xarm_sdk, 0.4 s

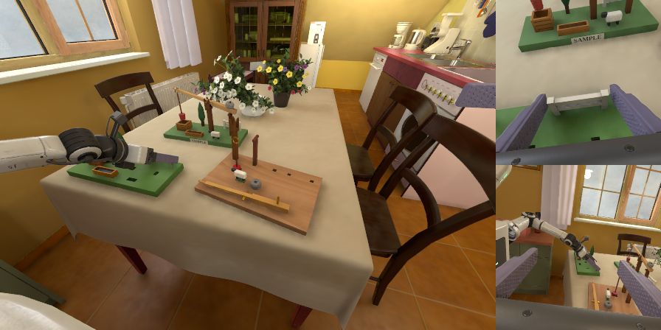R 375 -113 356, -1 100 -7, 100 1 -1, 128. L 529 528 47, 78 9 -62, 11 -99 0, 100. Base. Camera 150 35 418, 73 32 -60, 40 -92 0
right.set_servo_cartesian([374.5, -113.1, 355.6, -175.3, -86.0, 86.2])
right.set_gripper_position(850)
left.set_servo_cartesian([528.6, 528.4, 46.6, -180.0, -51.5, 6.5])
left.set_gripper_position(662)
base.move(0.0, 0.0, 0.0)

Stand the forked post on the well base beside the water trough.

right.set_servo_cartesian([374.5, -113.1, 355.5, -175.3, -86.0, 86.1])
left.set_servo_cartesian([523.4, 524.8, 82.2, -180.0, -51.5, 6.5])
base.move(-0.1, 0.0, 0.0)
